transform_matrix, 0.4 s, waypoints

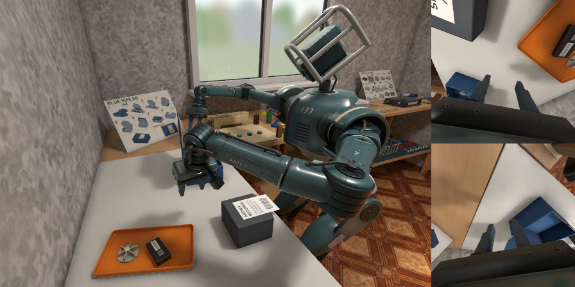R 514 -327 114, 27 35 -90, -81 59 -1, 36. L 543 205 119, 14 -39 -91, 94 35 -1, 54. Base. Camera 536 751 495, -12 -91 -40, -99 14 -3
right matrix: -0.521 -0.810 0.270 0.514 -0.728 0.587 0.355 -0.327 -0.446 -0.011 -0.895 0.114; gripper: 0.036
left matrix: -0.318 0.938 0.141 0.543 0.851 0.347 -0.394 0.205 -0.419 -0.005 -0.908 0.119; gripper: 0.054
base: 0.000 0.000 0.000

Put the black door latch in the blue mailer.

right matrix: -0.521 -0.809 0.270 0.514 -0.727 0.587 0.355 -0.327 -0.446 -0.012 -0.895 0.115
left matrix: -0.433 0.878 0.201 0.630 0.801 0.478 -0.361 0.335 -0.413 0.005 -0.911 0.105
